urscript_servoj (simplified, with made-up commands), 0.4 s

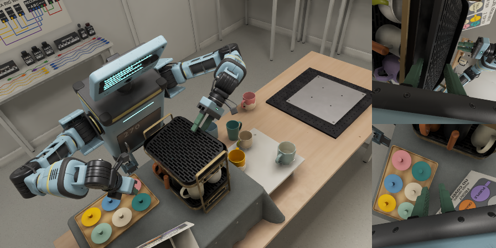R joints 140 50 -98 90 -53 98 -79, 475 -253 428, -14 30 -94, 84 54 5, 20. L joints 133 48 -91 102 -39 56 48, 476 76 473, 1 -83 -56, 0 -56 83, 42. Torso joints 447. Base. Camera 1087 -352 1237, -61 38 -69, 65 74 -16
right: servoj([2.4502, 0.8723, -1.7141, 1.5678, -0.9235, 1.7056, -1.3801])
right: rq_move(208)
left: servoj([2.3224, 0.8343, -1.5902, 1.7722, -0.6778, 0.9727, 0.8398])
left: rq_move(156)
set_torso([0.447])
set_base([0.000, 0.000, 0.0000])

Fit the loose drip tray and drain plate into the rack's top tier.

left: servoj([2.4772, 0.6729, -1.6819, 1.6762, -0.7983, 1.1880, 0.9848])
left: rq_move(137)
